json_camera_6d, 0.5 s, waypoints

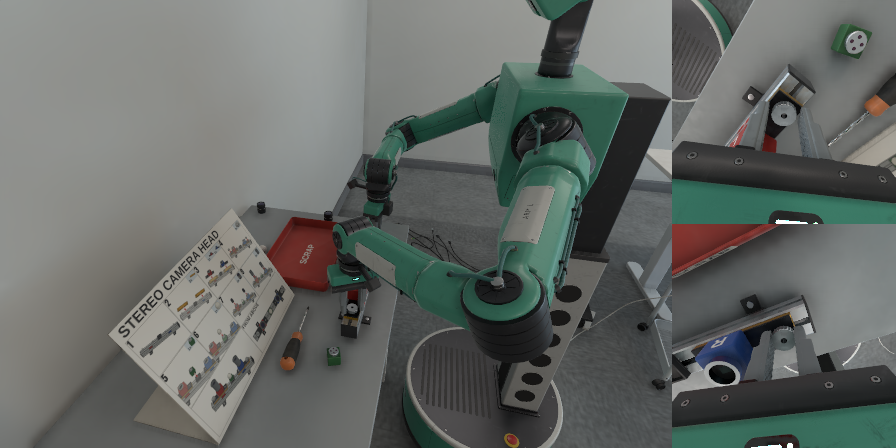R 124 25 1195, 1 84 54, 43 -49 76, 23. L 39 199 921, 0 84 54, -97 13 -20, 33. Base. Camera 744, -1 -84 -54
{"right": {"position": [0.124, 0.025, 1.195], "rotation": [-0.902, -0.228, 0.368, 0.433, -0.488, 0.758], "gripper": 0.023}, "left": {"position": [0.039, 0.199, 0.921], "rotation": [0.241, 0.521, -0.819, -0.971, 0.133, -0.200], "gripper": 0.033}, "base": [0.000, 0.000, 0.000]}

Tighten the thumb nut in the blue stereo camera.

{"right": {"position": [0.124, 0.026, 1.193], "rotation": [-0.496, -0.462, 0.735, 0.868, -0.267, 0.418], "gripper": 0.000}, "left": {"position": [0.039, 0.199, 0.920], "rotation": [0.040, 0.538, -0.842, -0.999, 0.028, -0.030], "gripper": 0.000}, "base": [0.000, 0.000, 0.000]}
